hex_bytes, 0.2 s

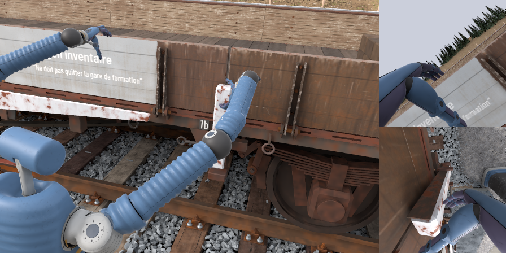R 224 555 1699, -44 14 89, -4 98 -17, 116, tips 15 -27 139, 14 107 142, -2 112 142, -13 111 138. L -425 336 1703, 31 67 67, -18 73 -65, 116, tips 15 27 139, 23 -110 143, 6 -111 142, -10 -112 138. Camera 2069, 2 41 91, 100 -5 0

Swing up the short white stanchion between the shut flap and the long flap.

8008008018008008001498008008008008457FF8008008008008008008008037FD800800800000800800800800800800800800800800800800
